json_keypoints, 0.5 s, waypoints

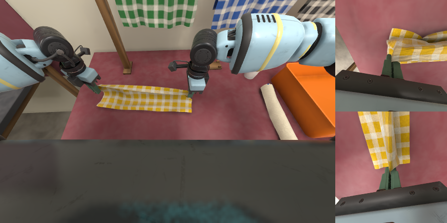R 474 -98 873, -1 0 -100, 100 2 -1, 3. L 493 319 871, 0 0 -100, -34 -94 0, 2. Base. Head 0 63. Camera 183 0 1275, 45 0 -89, 0 -100 0
{"right": {"points": [474.8, -98.8, 992.7, 462.6, -98.5, 872.8, 485.4, -98.1, 872.7]}, "left": {"points": [492.8, 319.3, 991.5, 489.2, 308.6, 871.5, 496.6, 329.3, 871.4]}, "base": [0.0, 0.0, 0.000], "head": [0.001, 1.101]}

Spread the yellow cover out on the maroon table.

{"right": {"points": [499.8, -99.2, 963.1, 487.7, -99.4, 843.1, 510.6, -99.1, 843.0]}, "left": {"points": [520.2, 320.3, 961.8, 516.6, 309.3, 841.8, 524.3, 330.9, 841.8]}, "base": [0.0, -0.1, 0.000]}
